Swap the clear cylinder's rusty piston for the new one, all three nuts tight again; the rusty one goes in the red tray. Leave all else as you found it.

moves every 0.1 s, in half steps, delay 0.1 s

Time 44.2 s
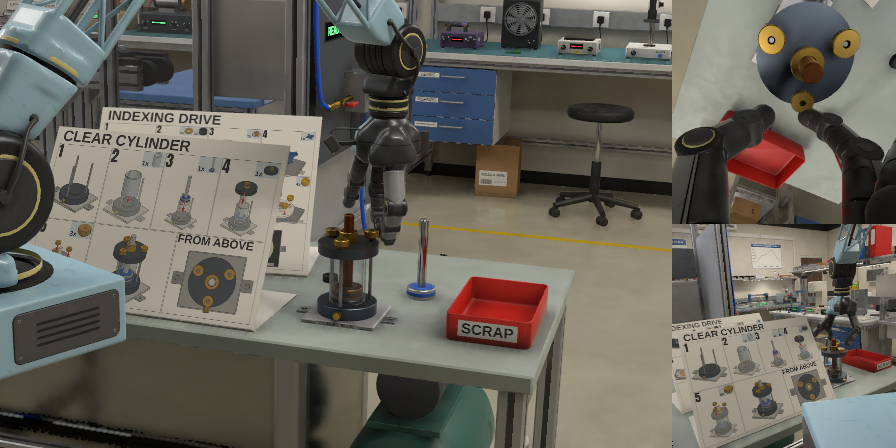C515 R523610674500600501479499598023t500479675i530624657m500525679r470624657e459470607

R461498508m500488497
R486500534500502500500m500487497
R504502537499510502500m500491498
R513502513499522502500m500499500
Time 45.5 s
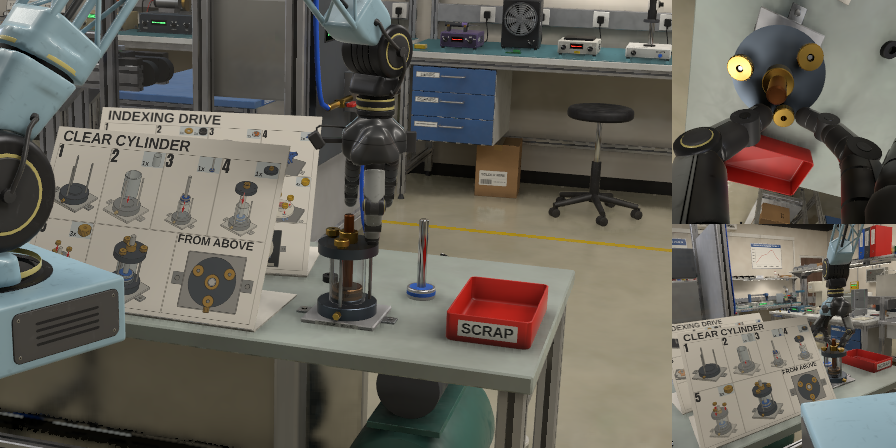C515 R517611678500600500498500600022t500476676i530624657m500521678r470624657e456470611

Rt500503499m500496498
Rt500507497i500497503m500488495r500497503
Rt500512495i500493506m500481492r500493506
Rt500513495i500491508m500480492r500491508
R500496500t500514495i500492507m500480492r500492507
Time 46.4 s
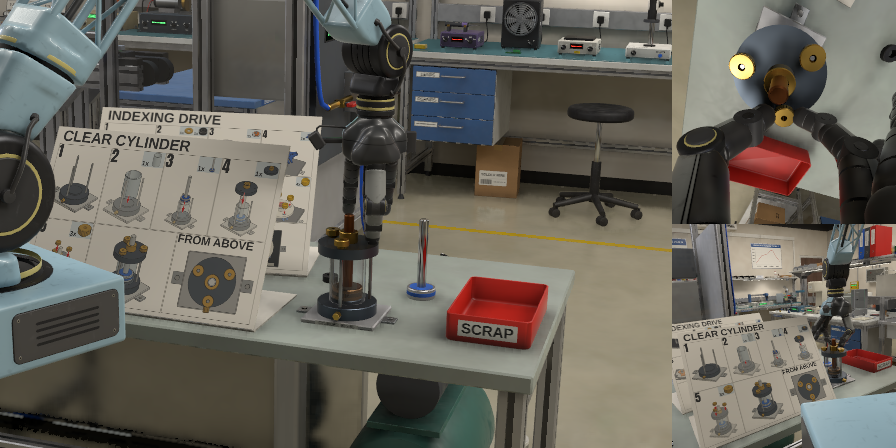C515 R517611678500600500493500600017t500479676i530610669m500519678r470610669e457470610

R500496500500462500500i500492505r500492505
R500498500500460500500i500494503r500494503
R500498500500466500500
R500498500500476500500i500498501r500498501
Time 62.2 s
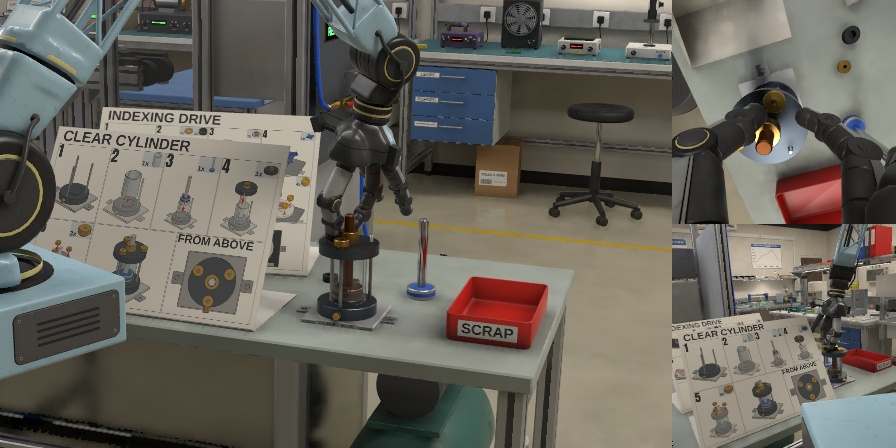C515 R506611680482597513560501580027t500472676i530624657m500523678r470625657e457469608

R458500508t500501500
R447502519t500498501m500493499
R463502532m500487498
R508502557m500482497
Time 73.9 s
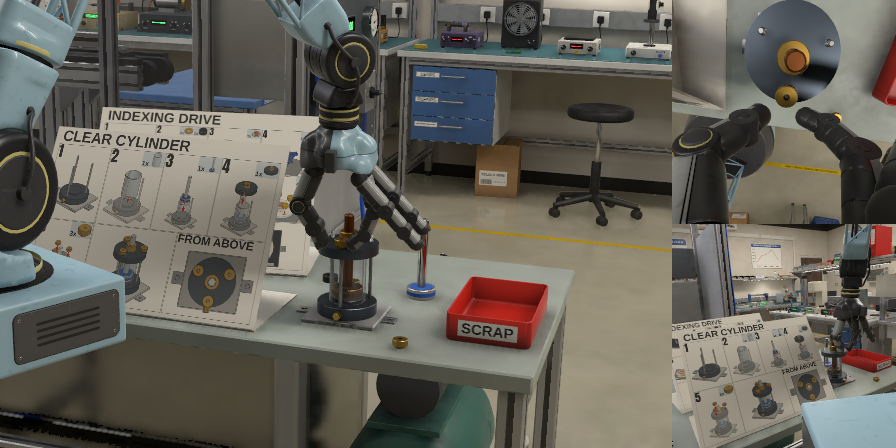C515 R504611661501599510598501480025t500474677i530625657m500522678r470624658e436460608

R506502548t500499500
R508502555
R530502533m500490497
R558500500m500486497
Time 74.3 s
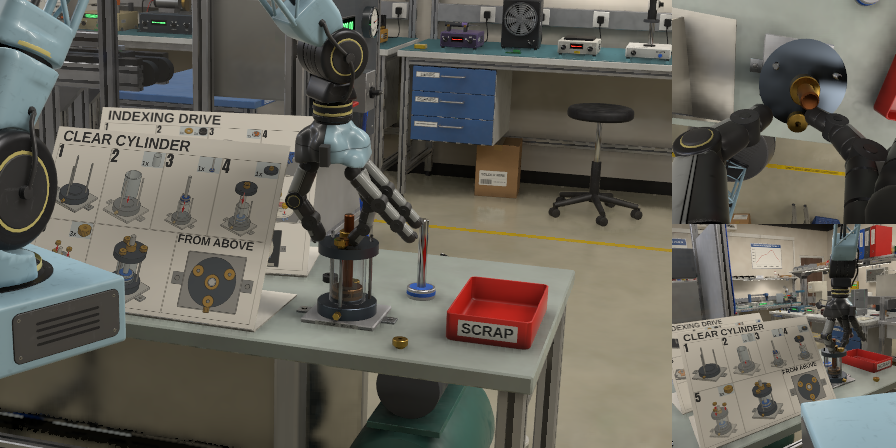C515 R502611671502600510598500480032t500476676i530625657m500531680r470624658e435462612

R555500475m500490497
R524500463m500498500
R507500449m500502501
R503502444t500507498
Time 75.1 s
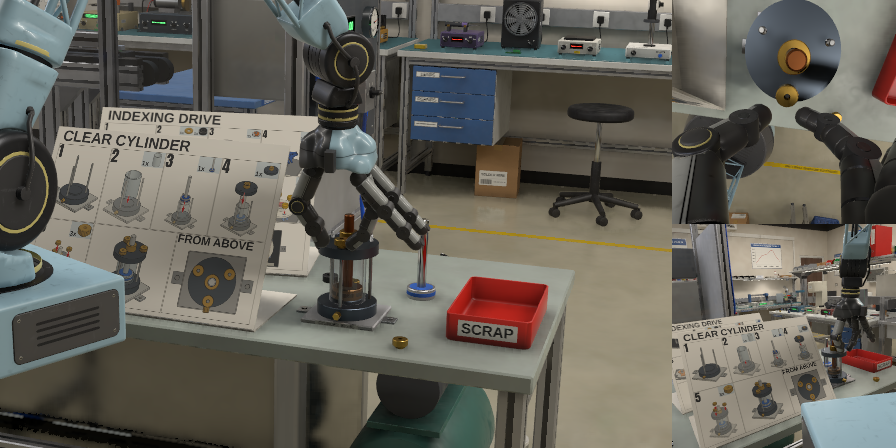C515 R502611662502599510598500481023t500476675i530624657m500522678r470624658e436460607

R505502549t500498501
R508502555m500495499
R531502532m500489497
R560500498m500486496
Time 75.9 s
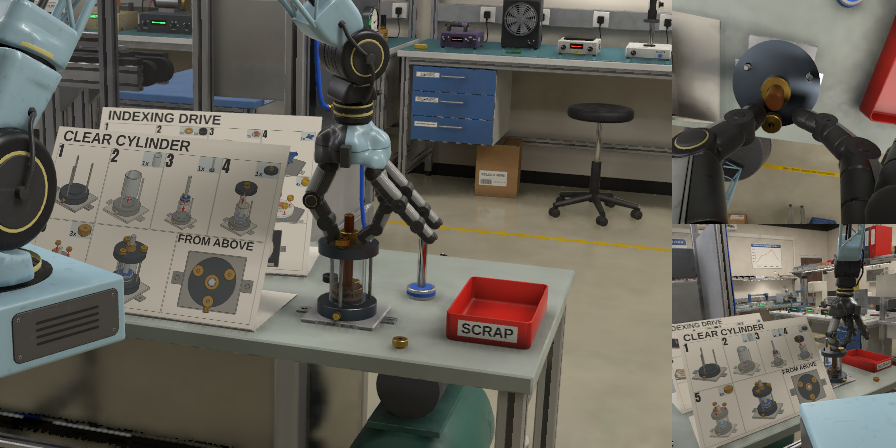C515 R509611668501599510598501481029t500468677i530624657m500520677r470624658e439464612

R473500463t500512498m500503501
R434500497t500515497
R439500526t500508498
R476500540t500501500
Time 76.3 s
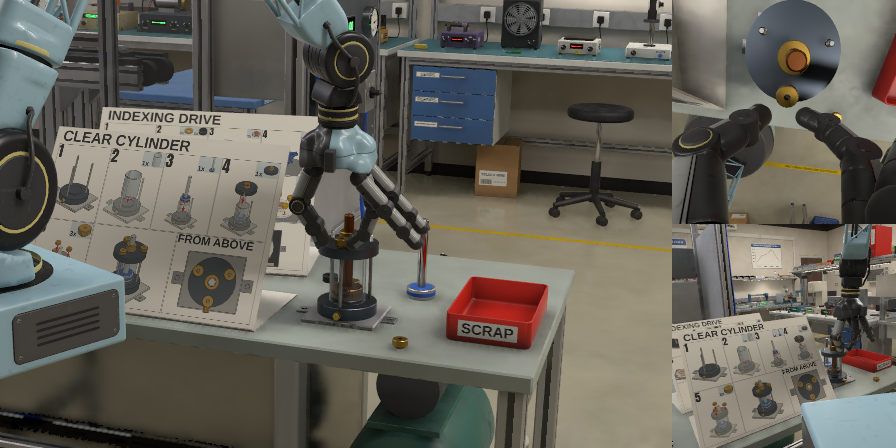C515 R504611661502599510598500480024t500475676i530624657m500523678r470624658e436460607

R506502548t500498501
R508502555t500497501m500495499
R530502533m500489497
R560500501m500487497
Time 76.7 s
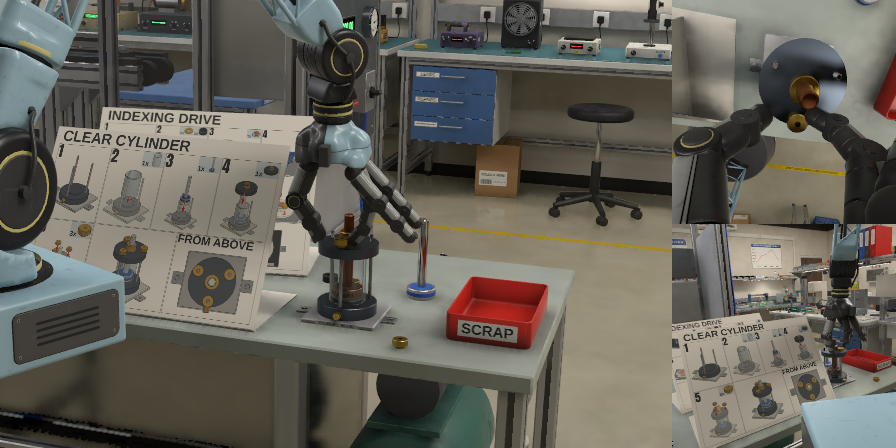C515 R502611671502600510598500480032t500476676i530624657m500531680r470624658e435462611

R555500475m500491498
R524500463m500499500
R505500451t500504499m500502501
R504502442t500507498
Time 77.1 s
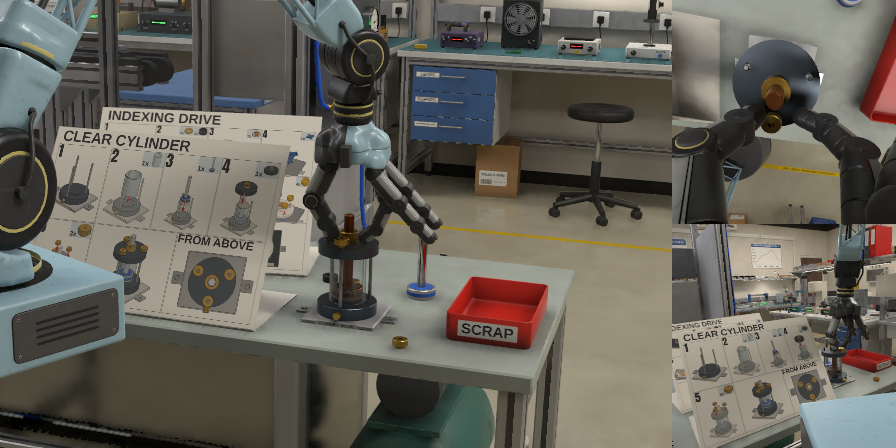C515 R510611669501599510598501481028t500469677i530624657m500520677r470624658e440464612

R473500463t500512497
R435500495t500515496m500501500
R439500526
R476500540t500501500
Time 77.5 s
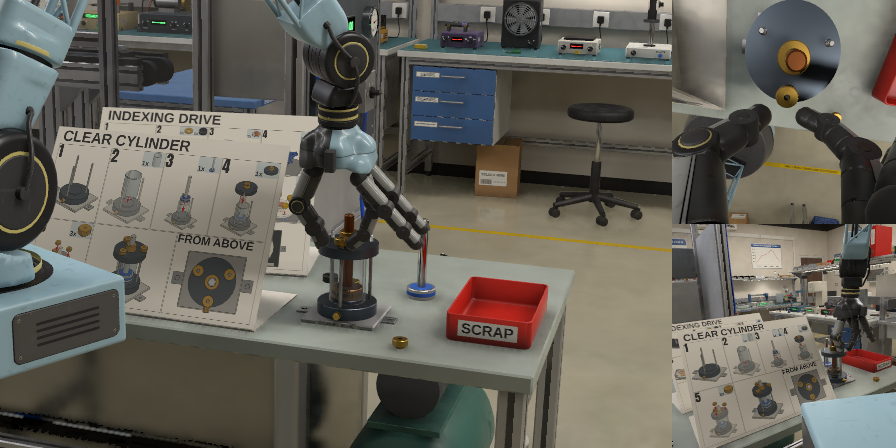C515 R504611661502599510598500480025t500475676i530624657m500523678r470624658e436460607

R506500548t500498501
R508500555m500495499
R530502533m500490498
R558502500m500487497
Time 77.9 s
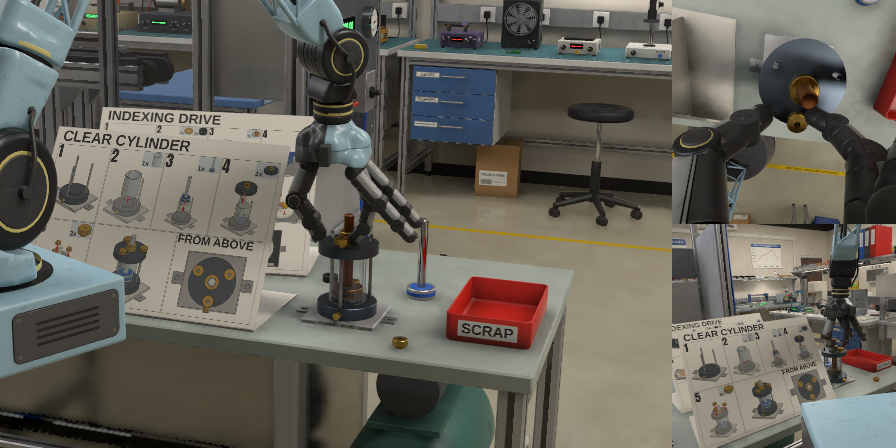C515 R503611671502600510598500480031t500476676i530624657m500531680r470624658e435462611

R554500473t500499500m500491497
R524498463m500498499
R507500449m500502501
R509502443t500507498
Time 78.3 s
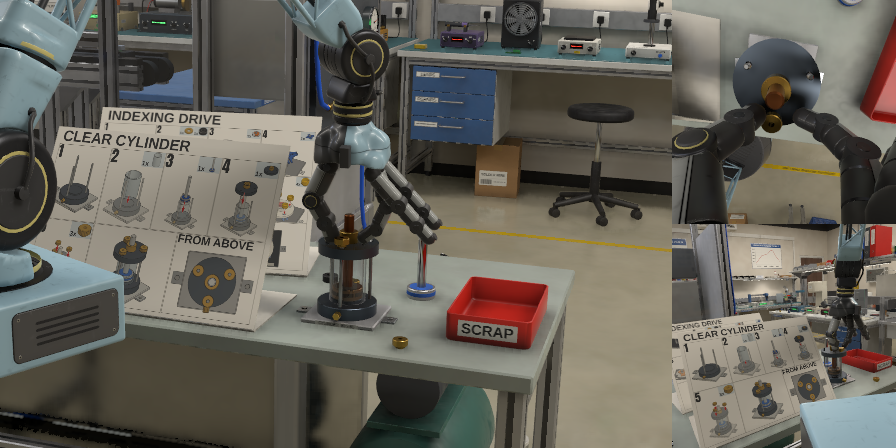C515 R509611667501599510598501481030t500467677i530624657m500520677r470624658e440463612

R491500463t500512498
R466498488t500515497
R462500503t500512497
R479500504t500503499
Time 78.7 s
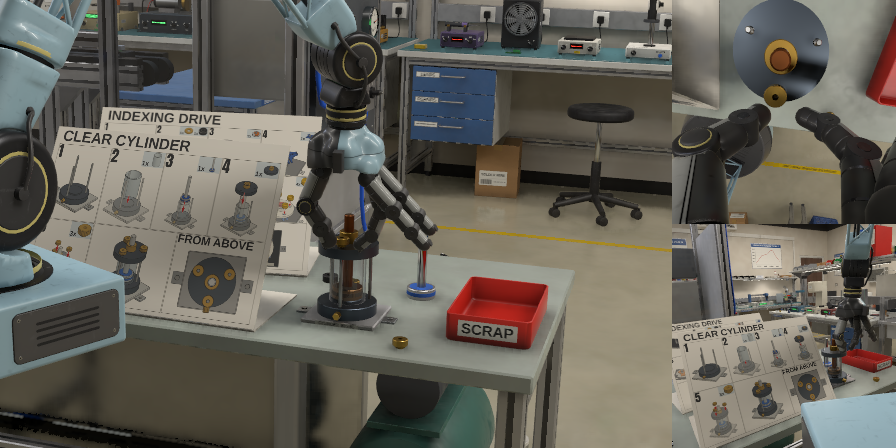C515 R506611661502599510598500480023t500476676i530624657m500522678r470624658e438461607

Rt500498500
hold
Rt500497501
hold
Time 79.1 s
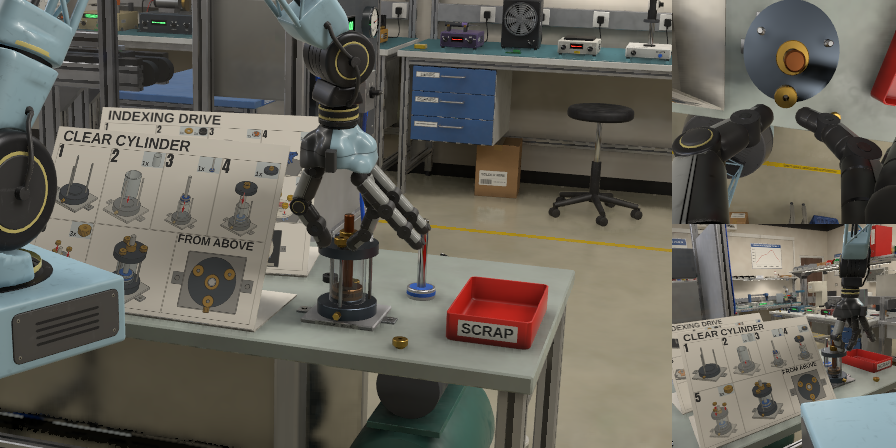C515 R504611661502599510598500481023t500477675i530624657m500522678r470624658e437460607

R497500500
R483498502
R469498507
R478500521
R496500538
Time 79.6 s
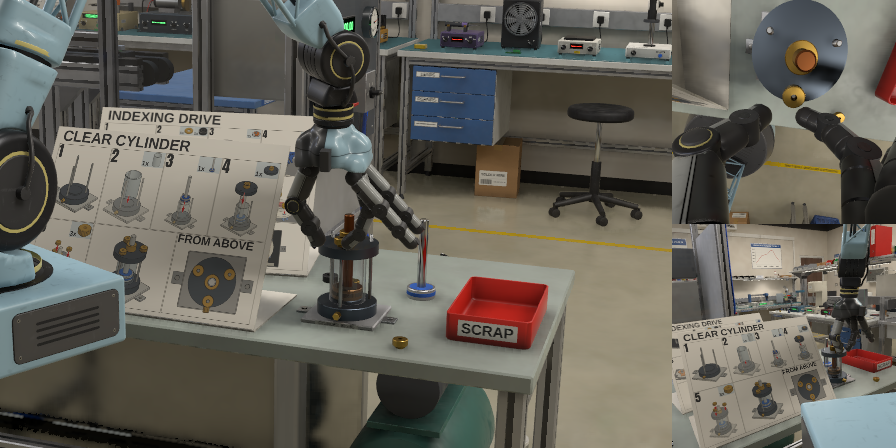C515 R501611662502599510598500480024t500475676i530624657m500522678r470624658e435460607

R507500549
R510500559
R531502535m500489497
R561500500m500486496
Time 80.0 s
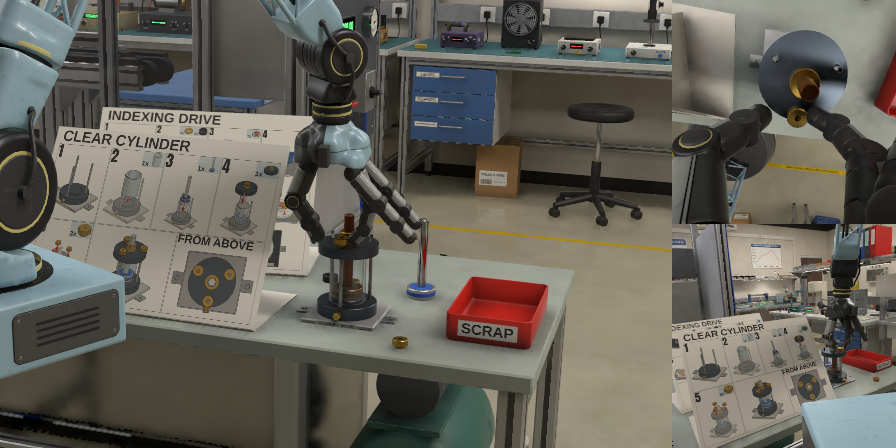C515 R502611668502600510598500480036t500475676i530624657m500534681r470624658e435462611

R557498473m500490497
R524500463m500498500
R505502451m500502501
R504502442t500508498
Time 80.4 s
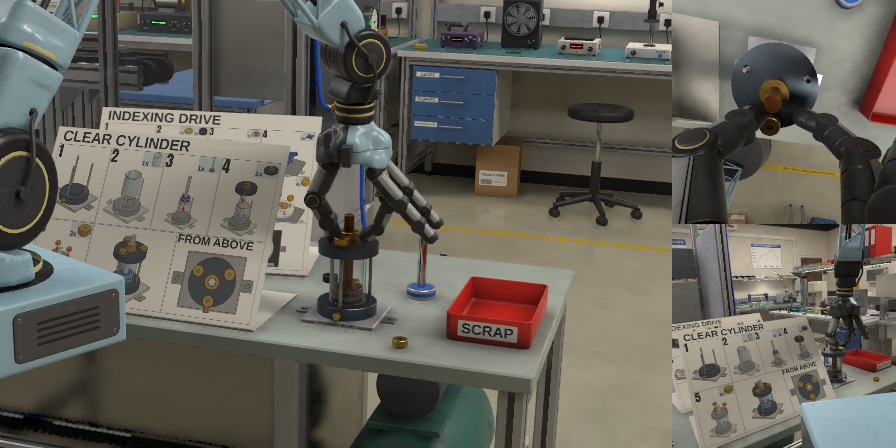C515 R510611668501599510598501481028t500468677i530624657m500519677r470624658e440463612

R472498465t500512497
R434498497t500515496
R438500528t500509498e461492508
R476500540t500501500m500501500
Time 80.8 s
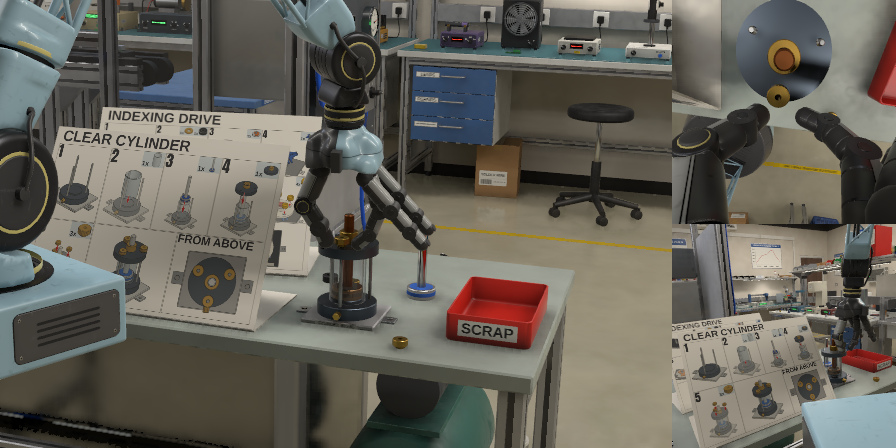C515 R504611661502599510598500480024t500475676i530624657m500522678r470624658e437460607

R505502549t500498501
R508500555m500496499
R530502533m500489498
R560500501m500486497
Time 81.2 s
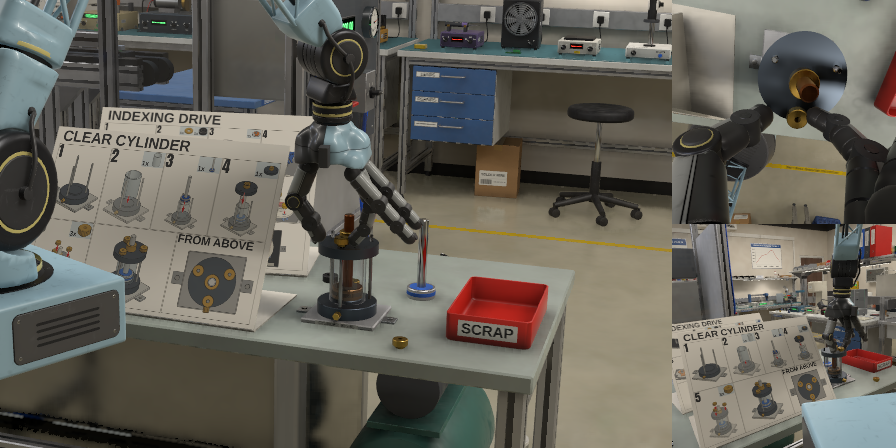C515 R502611669502599510598500480034t500476676i530624657m500533680r470624658e435462612

R555500475m500490498
R524500463m500498500
R505500451m500502501
R503500444t500508498
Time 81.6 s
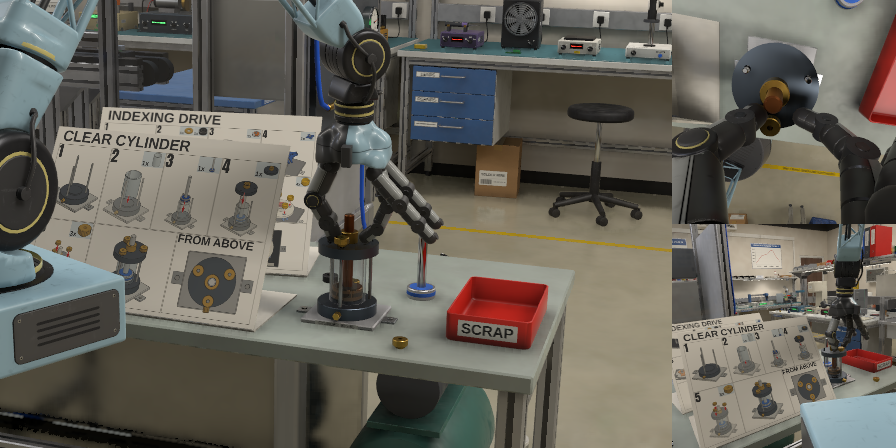C515 R510611668501599510598501481028t500468677i530624657m500519677r470624658e439464612

R473500463t500512497
R434500497t500515496
R438500528m500501500
R475500542t500501500
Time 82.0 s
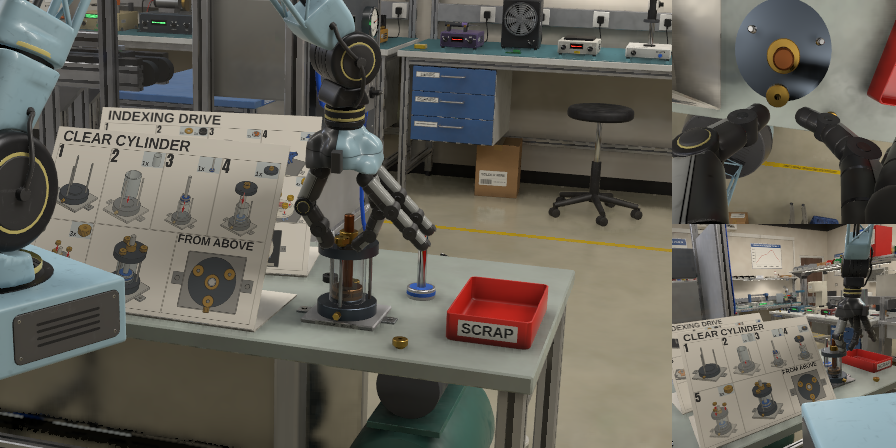C515 R504611661502599510598500480024t500475676i530624657m500522678r470624658e436460607

R506502548t500498501
R508502555t500497501
R530500533m500489498
R560500498500498500500m500487497
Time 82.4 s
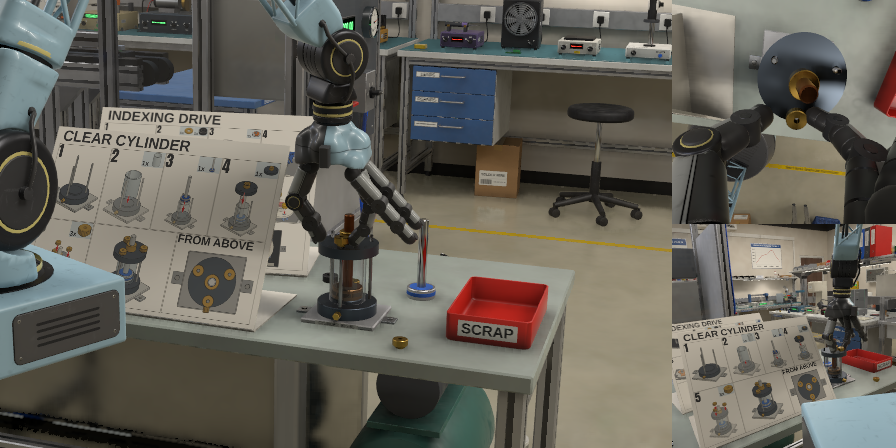C515 R502611668502599510598500480033t500477675i530624657m500533680r470624658e435462612

R555500475m500491497
R524500463m500498499
R505500451m500502501
R504502442t500507499
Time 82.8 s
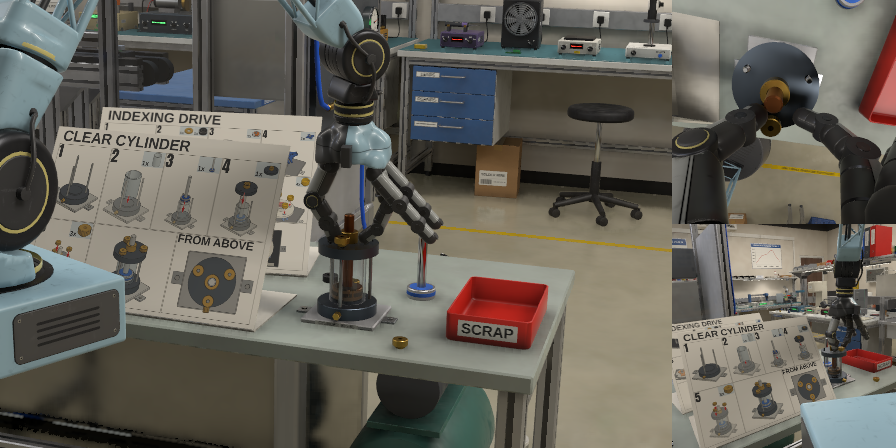C515 R509611668502599510598500481027t500469677i530624657m500519677r470624658e439464612

R473500466t500511498m500503501
R434500497t500514497
R438500528t500507498
R476500540t500501500
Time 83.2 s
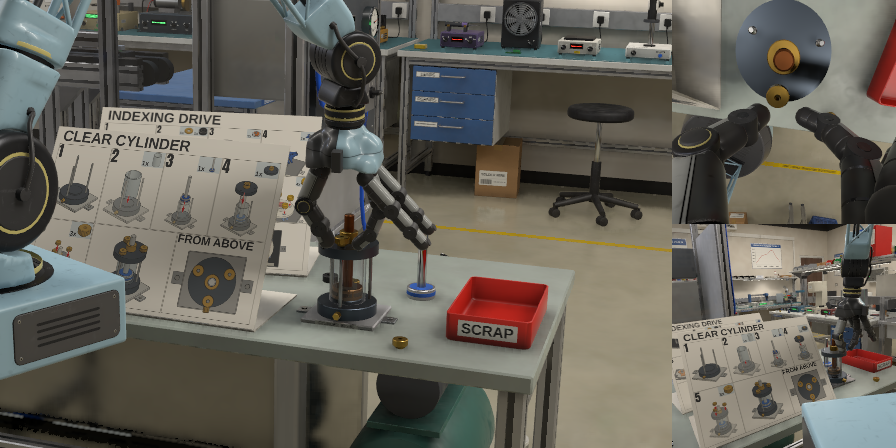C515 R504611661502599510598500481025t500475676i530624657m500523678r470624658e436460607

R506502548t500498501
R507502553m500494499
R529502531t500498500m500489497
R560502498m500487497
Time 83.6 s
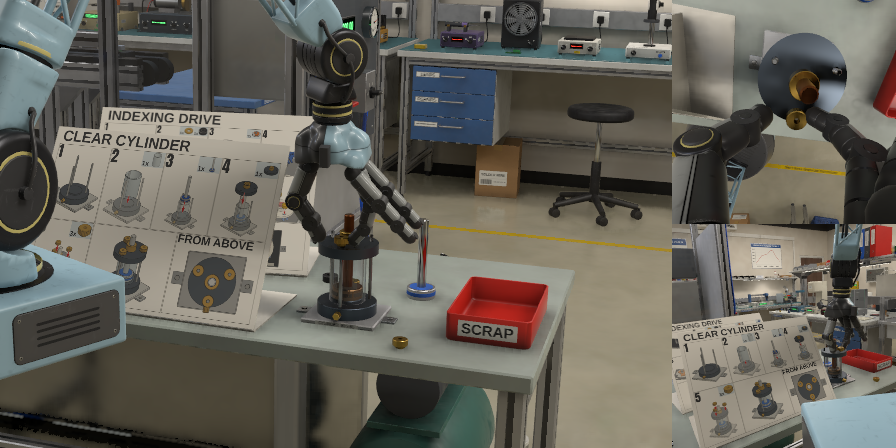C515 R502611670502599510598500481033t500476676i530624657m500532680r470624658e435462611

R557500473m500491498
R524498463m500499500
R505500448m500502500
R503500441t500508499m500504501
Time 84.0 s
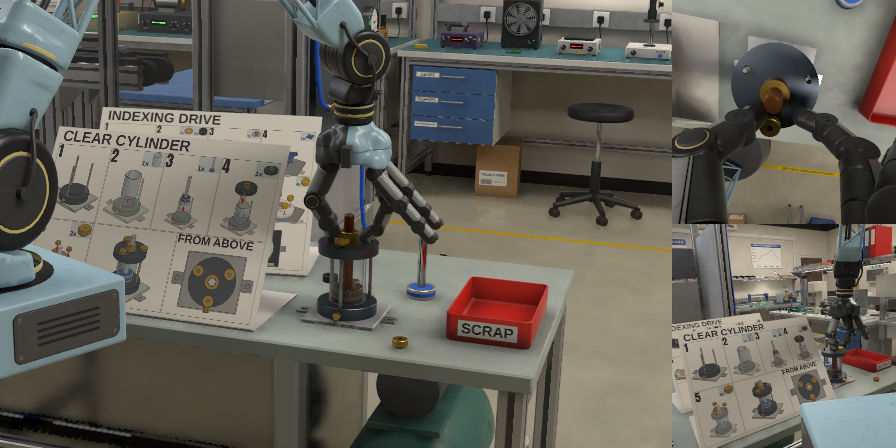C515 R510611669502599510598500481028t500468677i530624657m500519677r470624658e439464612

R473500463t500512498
R434498497t500515497
R439500526
R476498540t500501499
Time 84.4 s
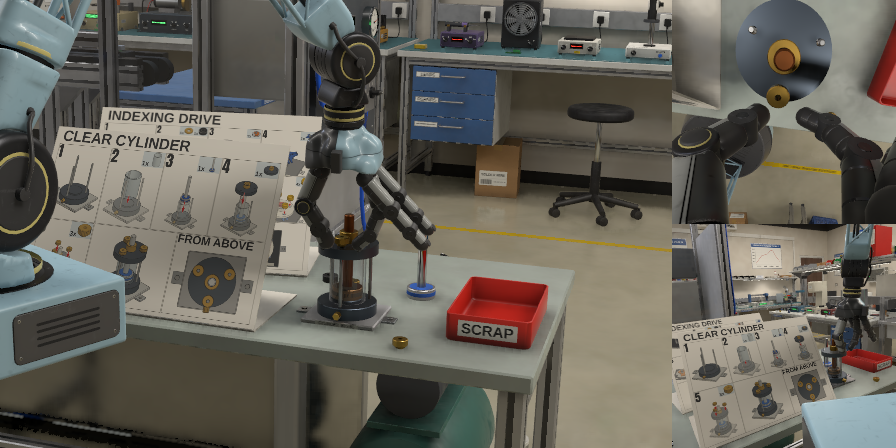C515 R504611661502599510598500481025t500475676i530624657m500523678r470624658e436460607

R506502548t500498500
R507500559m500498500
R517502536m500490498
R537500501500500500500m500486497
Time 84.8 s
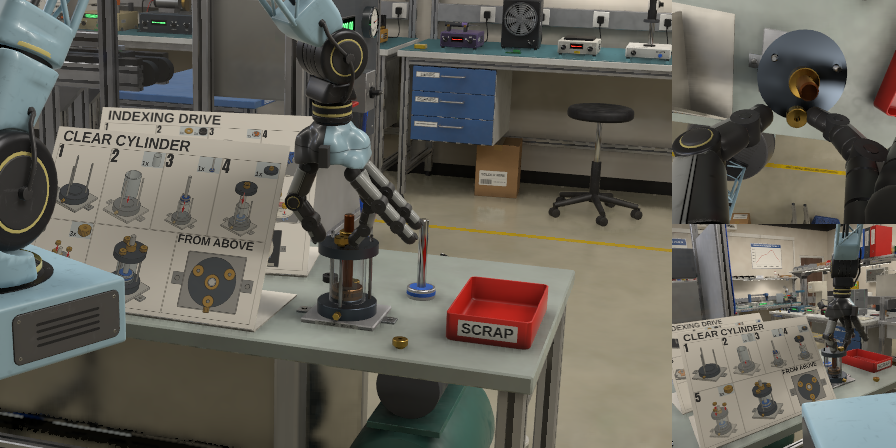C515 R502611669502600510598500480034t500476675i530624657m500533680r470624658e435462611

R533500480496512502500m500489497
R509500482490526503500m500496499
R491500488488532503500m500501500
R492500491486532505500m500503501
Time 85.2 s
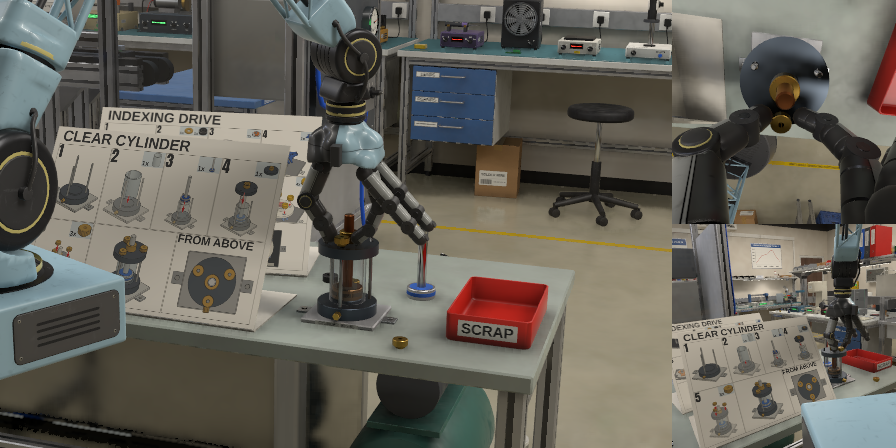C515 R507611668502600506596500473021t500475675i530624657m500520677r470624658e437464614

R498502493490520503500m500503501
R498502499496508502500
Rm500501500
hold
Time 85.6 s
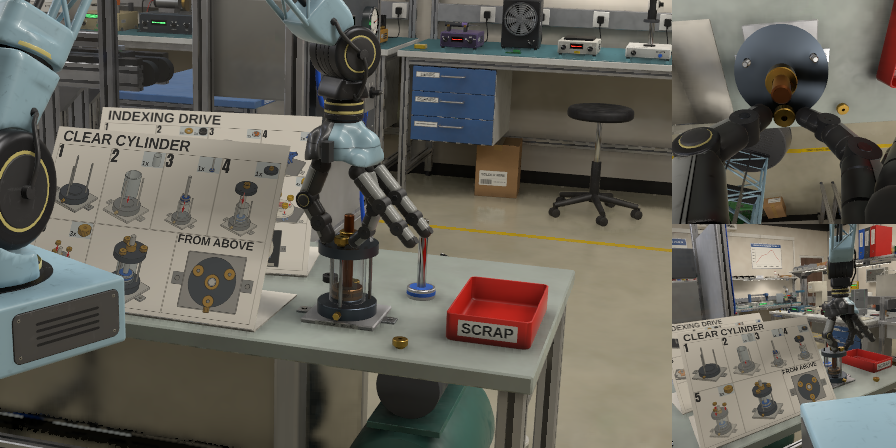C515 R506611667500600500591500459024t500475675i530624657m500523678r470624658e434465618

hold
Rt500502500m500496500
Rt500504500m500495500
hold
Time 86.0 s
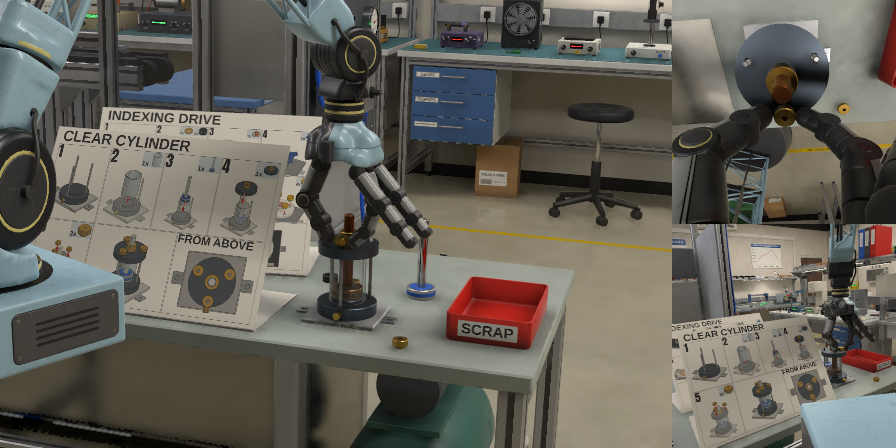C515 R506611667500600500591500458024t500476675i530624657m500523678r470624658e435465618

Rt500504501m500501500
Rt500501500m500495499
Rt500506498i500497502m500487496r500498501
Rt500510495i500493506m500479492r500494505
Rt500512495i500492507m500478491r500491507
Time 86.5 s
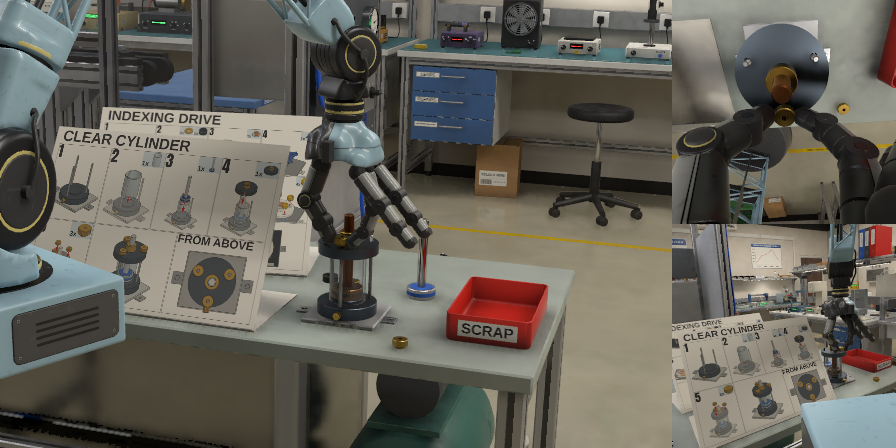C515 R506611667500600500591500459018t500479676i530622659m500520678r470621660e435465618

R500498500t500513495i500492506m500478491r500493506
R500496500i500492506r500495504
R500496500500496500500i500492506r500497502
R500496500500488500500i500492505
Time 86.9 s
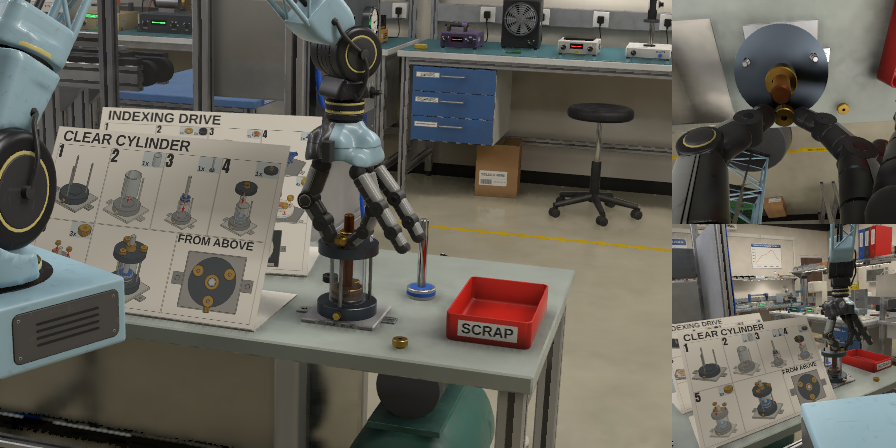C515 R506611667500600500591500459017t500479675i530614666m500519678r470611668e435465618

R500496500500478500500i500492505r500498501
R500496500500470500500i500496502
R500498500500464500500i500495503
R500498500500460500500
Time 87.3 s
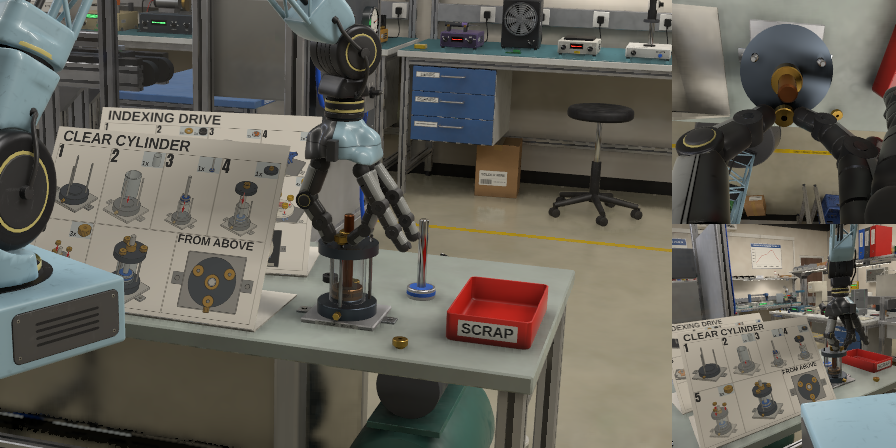C515 R506611667500600500597500474016t500479675i530605672m500519678r470604673e436465616

R500498500500464500500i500495503r500504497
R498498499500474500500
R501496498500486500500
R500492500
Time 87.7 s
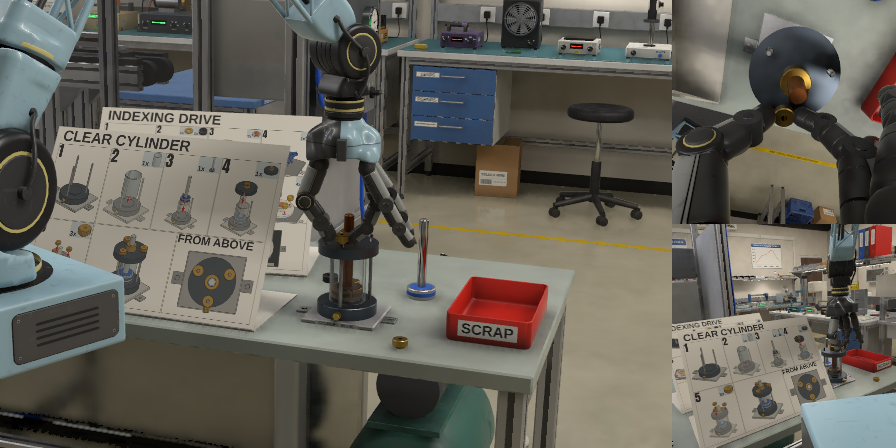C515 R506610667500600500600500496016t500479675i530601674m500519678r470602674e437464614

R501484498500502500500
R504472498500506500500
R520468490500512500500
R542476482500518500500
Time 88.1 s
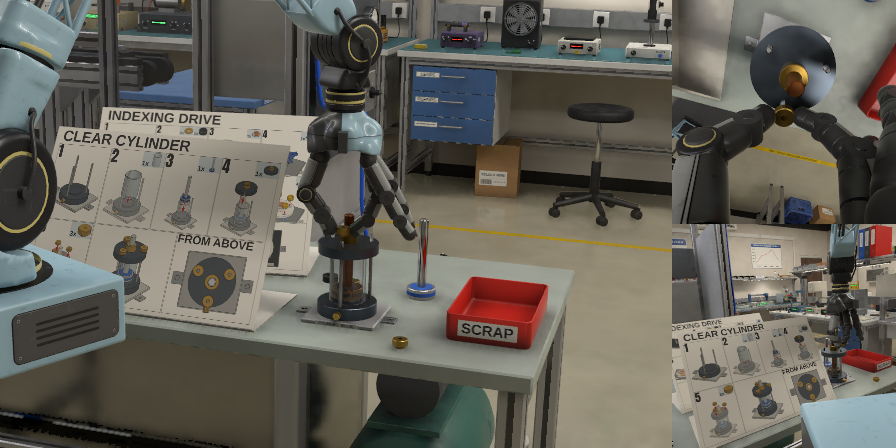C515 R506607667500600500600500496016t500479675i530600674m500519678r470602674e436463613

R562496470500526500500
R574512464500534500500
R575522462500540500500
R571526464500542500500
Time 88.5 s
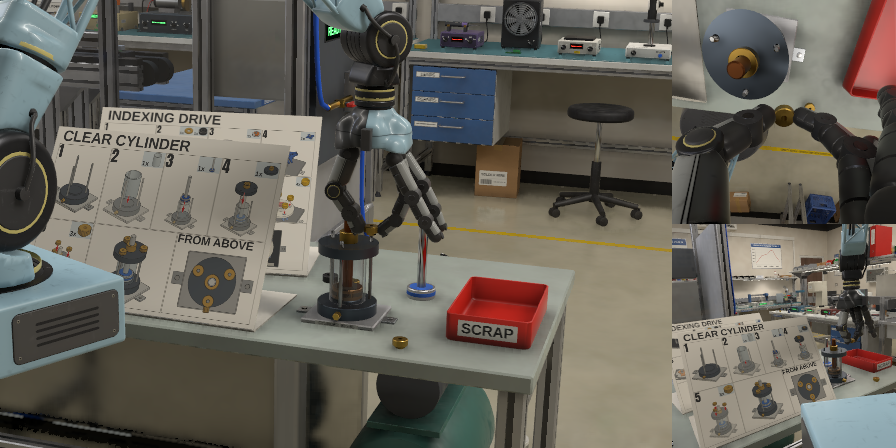C515 R519606661500600500597500475016t500479675i530600674m500519678r470602674e440465613

R564532467500542500500e536530528
R557538469500542500500
R548552474501540498500
R536564480501540498500
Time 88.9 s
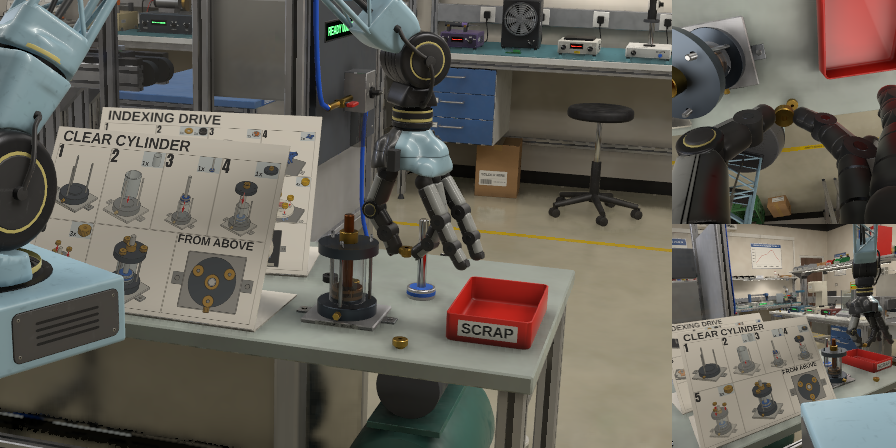C515 R530612655499600500587500451016t500479675i530600674m500519678r470602674e448471618

R523574487501540498500
R515582491498542499500
R508586493498538499500
R504586495501534498500
